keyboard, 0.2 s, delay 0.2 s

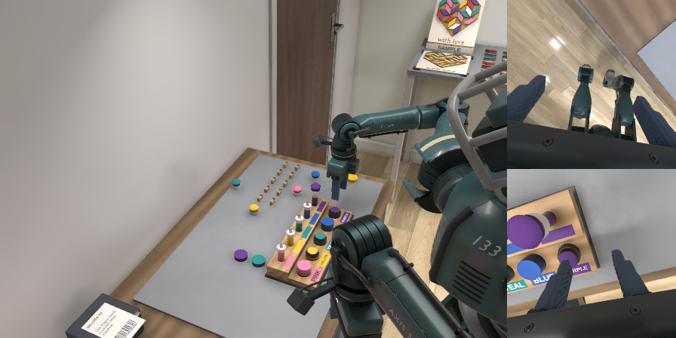R 229 823 1095, 0 100 -1, 50 1 87, 50. L 127 625 443, 0 100 0, -12 0 99, 110. Base. Camera 913, -1 56 83, 100 3 0

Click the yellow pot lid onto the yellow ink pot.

R> d17 f3 w39 e4
